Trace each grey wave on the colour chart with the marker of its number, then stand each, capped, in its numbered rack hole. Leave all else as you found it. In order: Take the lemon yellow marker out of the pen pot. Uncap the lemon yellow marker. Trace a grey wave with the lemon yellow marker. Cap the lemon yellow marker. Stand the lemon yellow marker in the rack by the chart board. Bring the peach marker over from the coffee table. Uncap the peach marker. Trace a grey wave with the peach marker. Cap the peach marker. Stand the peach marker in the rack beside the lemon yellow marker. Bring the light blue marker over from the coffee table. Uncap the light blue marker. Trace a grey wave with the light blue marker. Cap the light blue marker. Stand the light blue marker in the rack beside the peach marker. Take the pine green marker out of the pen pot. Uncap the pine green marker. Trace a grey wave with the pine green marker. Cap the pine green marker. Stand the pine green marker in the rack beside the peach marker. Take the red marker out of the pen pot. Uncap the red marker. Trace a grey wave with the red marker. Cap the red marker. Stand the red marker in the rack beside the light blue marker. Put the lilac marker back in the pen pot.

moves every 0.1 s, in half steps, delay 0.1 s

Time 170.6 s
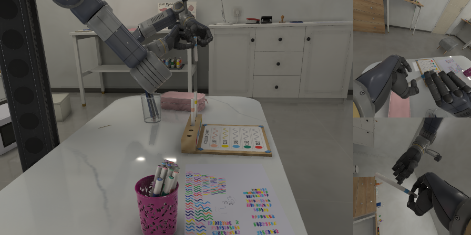C519 R516524558600505493509437577001t517535606i519556608m506545563r490543556l478542551e475537463 L517529570477563426403488519014t517473606i517433608m507456574r490460566l479461560e434530617

R501498498501502498500
hold
hold
hold
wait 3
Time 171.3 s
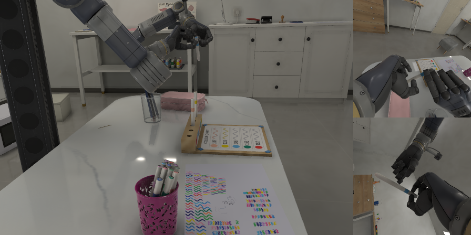C519 R517524558600503491509436576001t517535606i519556608m506545563r490543556l478542551e475537464 L517529570477563426403488519014t517473606i517433608m507456574r490460566l479461560e434530617

hold
L497500497
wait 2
L500504494499502498500
L501508489498504494500
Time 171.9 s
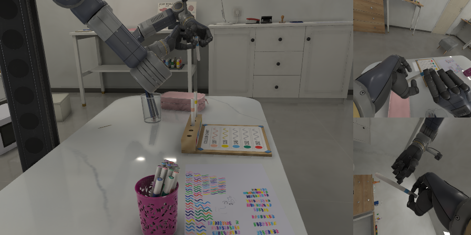C519 R517524558600503491509436576001t517535606i519556608m506545563r490543556l478542551e475537464 L516529570477563426403488520014t517473606i517433608m507456574r490460566l479461560e434531617

Ri501494496 L500512484498506492500
L499516480496506493500
L496516478497504495500
L494514479
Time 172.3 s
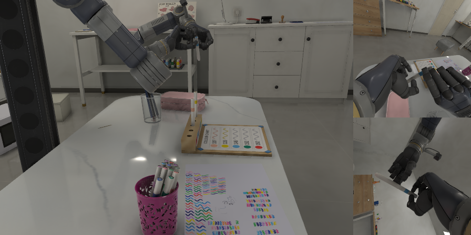C519 R517524558600503491509436576001t517535606i519556608m506545563r490543556l478542551e475537464 L517533566477562425403493524014t517473606i517433608m507456574r490460566l479461560e433533614

L494510483
L495508489
hold
hold
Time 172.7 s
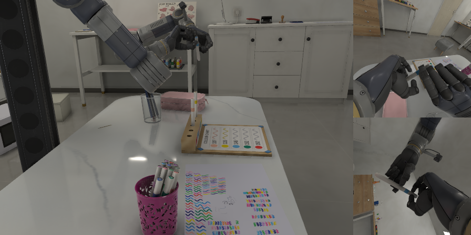C519 R517524558600503491509436576001t517535606i519556608m506545563r490543556l478542551e475537464 L516535563477562425403494524014t517473606i517433608m507456574r490460566l479461560e432535612

Lt500496500i500504500
Lt500495500i500505500
Li501505500
Li501505500
Li501505500
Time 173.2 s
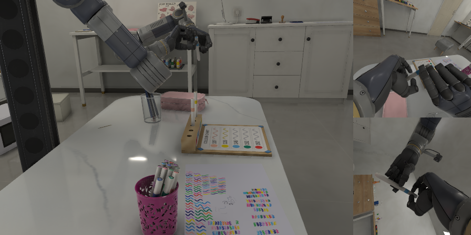C519 R517524558600503491509436576001t517535606i519556608m506545563r490543556l478542551e475537464 L516535564477562425403494524008t517469606i518437608m507456574r490460566l479461560e432535612

Lt500499500i500505500
Lt500497500i500505500
Lt500496500i500505500
Lt500500499i500501500
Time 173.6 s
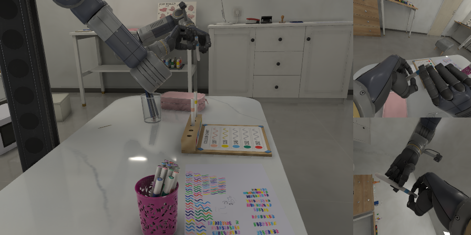C519 R517524558600503491509436576001t517535606i519556608m506545563r490543556l478542551e475537464 L516535564477562425403494524003t517467607i518443608m507456574r490460566l479461560e432535612

Lt501498498i501503498m500500499r500500499l500499499
Lt501495497i501505496m500500497r500500497l501500498
Lt501493497i502507496l501500497
Li501506496m500500497r500500497l501499497
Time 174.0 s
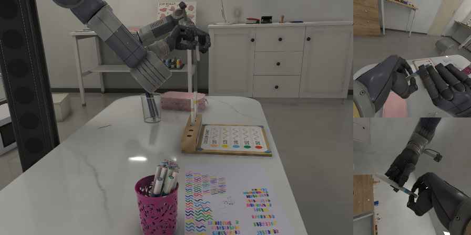C519 R517524558600503491509436576001t517535606i519556608m506545563r490543556l478542551e475537464 L516535564477562425403494524001t518466606i519444608m507456573r490460565l479461559e432535612

Lt500493497i501508496m500500497r500500497l501500497
Lm500500497r500500497l500500498
Lm500500497r500500497l500500498
Lt501493497m500500497r500500497l500500498
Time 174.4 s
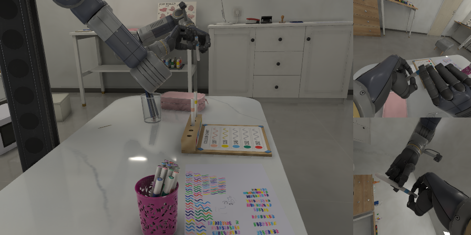C519 R517524558600504491509436576001t517535606i519556608m506545563r490543556l478542551e475537464 L516535564477562425403494524000t518465606i519444608m507456569r490460561l479461555e432535612

hold
Lm500500497r500499498l500499498
B500499499
Lm500500497 B499492492
L499500496m500499498r499499499l500499499 B496480479
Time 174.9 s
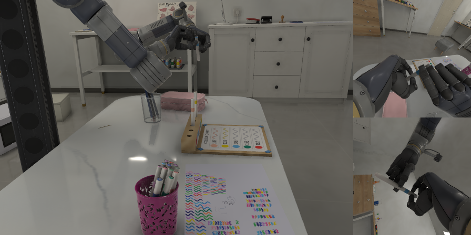C519 R517524557600503491509436576001t517535606i519556608m506545563r490543556l478542551e475537464 L516535563477562425403494524000t518465606i519444608m507456565r490460557l479460552e432535612

B493467464
B491455451
Lr500498499l500499499 B489447443
B488443439
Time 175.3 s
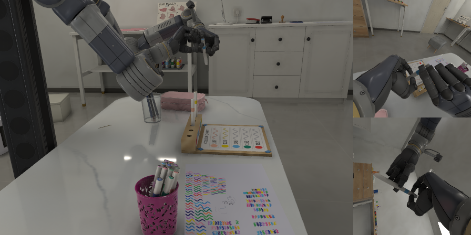C519 R521524525598504479519436575001t517535606i519556607m506545563r490543556l478542551e470537442 L521535531468562428407494536001t518465606i519444608m507455563r490459557l478459551e442535594

B488443438
B489447441
B490453448
B492463459
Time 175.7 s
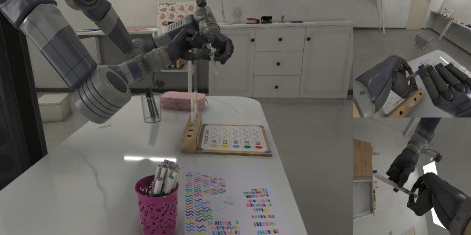C519 R521524476592504461532436570001t517535607i519556607m506545563r490543556l478542551e454537404 L521535482455562436415494553001t518465606i519444608m507455563r490457556l478458551e455535559

B495475473
B498489487
hold
hold
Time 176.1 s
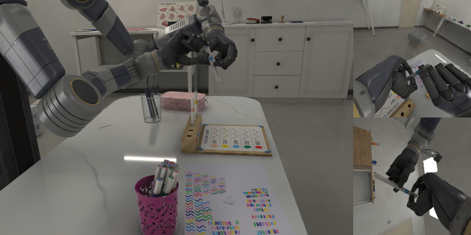C519 R518524458589504455537436567001t517535607i519556607m506545563r490543556l478542551e444537387 L519535463451563439419494559001t518465606i519444608m507455563r490457556l478458551e459535541

hold
hold
hold
L498498499
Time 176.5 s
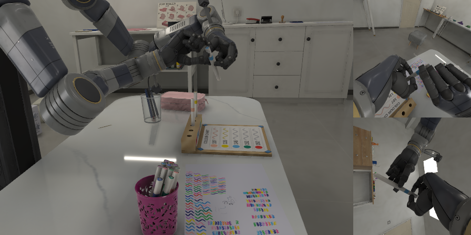C519 R518524459589503455537436568001t517535607i519556607m506545563r490543556l478542551e445537388 L519535465451562439419494558001t518465606i519444608m507455563r490457556l478458551e459535542

hold
hold
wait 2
R498498499t502509496i502490493m500500502r500499501l501499501 Lt501488494i503513491m500500501r500500501l501501501
R497496497t503516491i504484488 L498502501t502481489i504519486
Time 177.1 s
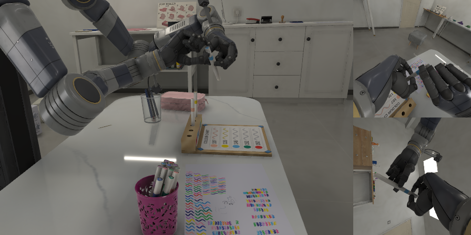C519 R518524459589503455537436568001t517535607i519556607m506545563r490543556l478542551e445537387 L519535465451562439419494558001t518465606i519444608m507455563r490457556l478458551e459535541

R497492495t503520488i504481485m500500501r500500501 L501504504t503480489
R495490495t503521488i505481485r500501500 L502508506i505520485m500500499r500500499
R494488493m500500499l500501499 L502510506l500499500
R494486491r500500499 L504512507
